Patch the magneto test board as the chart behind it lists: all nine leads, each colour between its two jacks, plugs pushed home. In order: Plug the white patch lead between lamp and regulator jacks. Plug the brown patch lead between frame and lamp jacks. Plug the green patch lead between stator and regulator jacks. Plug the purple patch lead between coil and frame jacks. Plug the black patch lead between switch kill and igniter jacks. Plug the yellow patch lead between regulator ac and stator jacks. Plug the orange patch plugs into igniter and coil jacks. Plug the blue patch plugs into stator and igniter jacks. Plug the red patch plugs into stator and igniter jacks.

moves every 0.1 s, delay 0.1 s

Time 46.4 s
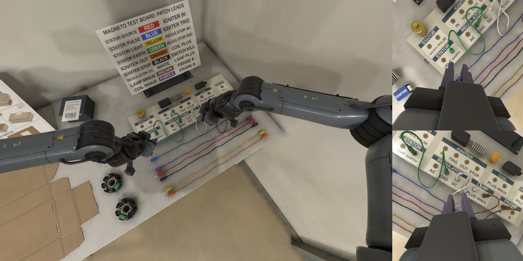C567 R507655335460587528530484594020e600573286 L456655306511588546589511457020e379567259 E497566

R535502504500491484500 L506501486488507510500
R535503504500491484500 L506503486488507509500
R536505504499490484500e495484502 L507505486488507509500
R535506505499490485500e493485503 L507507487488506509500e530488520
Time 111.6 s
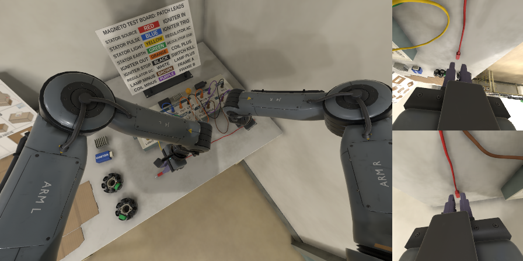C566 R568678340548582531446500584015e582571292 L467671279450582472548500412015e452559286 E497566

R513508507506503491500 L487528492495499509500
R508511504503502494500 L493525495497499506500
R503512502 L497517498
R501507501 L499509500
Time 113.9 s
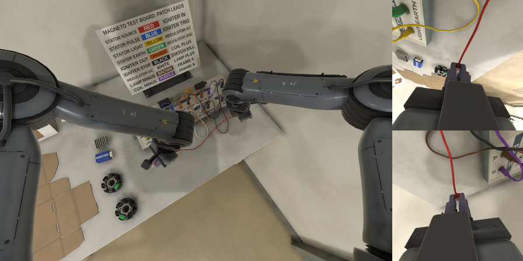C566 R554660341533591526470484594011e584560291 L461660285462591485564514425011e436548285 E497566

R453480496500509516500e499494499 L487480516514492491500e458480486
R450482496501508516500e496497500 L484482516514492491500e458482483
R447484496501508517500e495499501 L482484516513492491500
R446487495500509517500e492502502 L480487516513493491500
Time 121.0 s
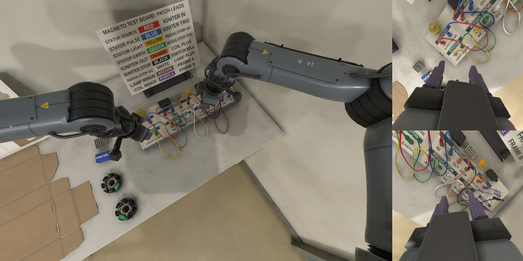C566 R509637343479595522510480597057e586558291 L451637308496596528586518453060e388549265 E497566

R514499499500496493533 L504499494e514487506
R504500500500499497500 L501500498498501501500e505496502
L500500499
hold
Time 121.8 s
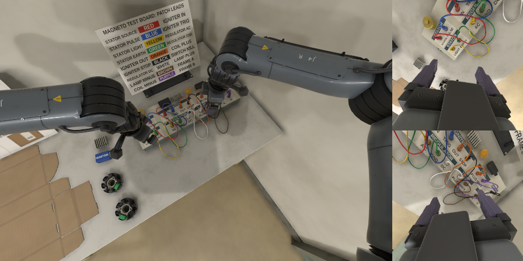C567 R514637342487597521503479598094e584554290 L452637306492598521584518448094e394543268 E497566

hold
hold
hold
hold
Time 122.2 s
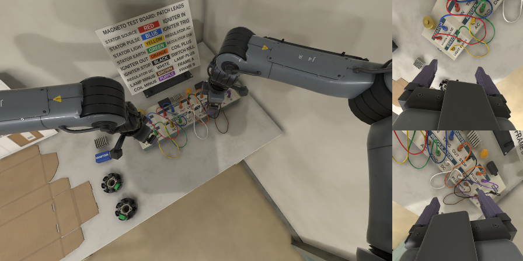C567 R514637342487597521503479598094e584554290 L452637306492598521584518448094e394543268 E497566

done
